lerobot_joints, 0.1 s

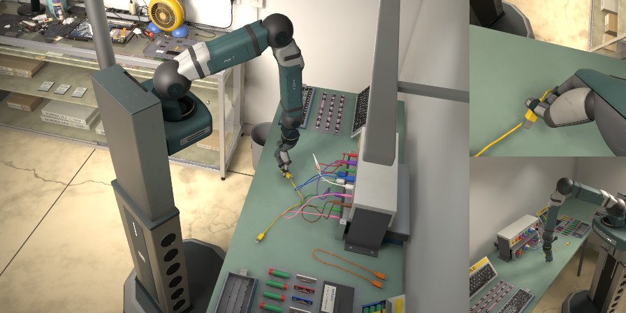R joints 24 63 109 7 -114, 415 -198 37, 0 -60 -80, 0 80 -60, 0, tips 44 49 118, 20 50 121, 5 40 64. Torso joints 838. Base. Camera -505 -982 1255, 46 56 -69, 77 -63 0
{"j1.pos": 24.1, "j2.pos": 63.5, "j3.pos": 109.0, "j4.pos": 7.5, "j5.pos": -113.8, "grip.pos": 0, "thumb_x.pos": 44.5, "thumb_y.pos": 48.6, "thumb_z.pos": 117.6, "index_x.pos": 20.1, "index_y.pos": 49.8, "index_z.pos": 121.2, "middle_x.pos": 5.2, "middle_y.pos": 40.1, "middle_z.pos": 64.2, "t1.pos": 837.5, "forward.pos": 0.0, "left.pos": 0.0, "turn_left.pos": 0.0}

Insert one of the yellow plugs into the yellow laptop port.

{"j1.pos": 24.2, "j2.pos": 63.2, "j3.pos": 109.7, "j4.pos": 7.0, "j5.pos": -114.0, "grip.pos": 0, "thumb_x.pos": 31.8, "thumb_y.pos": 50.5, "thumb_z.pos": 119.2, "index_x.pos": 20.3, "index_y.pos": 46.1, "index_z.pos": 119.4, "middle_x.pos": 5.7, "middle_y.pos": 40.4, "middle_z.pos": 64.0, "t1.pos": 837.5, "forward.pos": 22.5, "left.pos": 0.0, "turn_left.pos": 0.1}
